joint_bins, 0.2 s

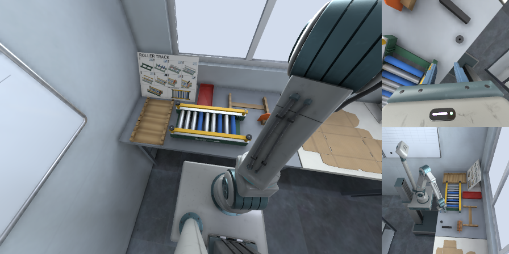R joints -7 16 -45 136 19 35 -1, 337 -188 155, 0 0 -100, -79 -62 0, 43. Torso joints 556. Base. Camera -9 159 732, 52 7 -85, 14 -99 0

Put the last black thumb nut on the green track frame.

150 129 141 123 125 130 73 99 128 128 128 128
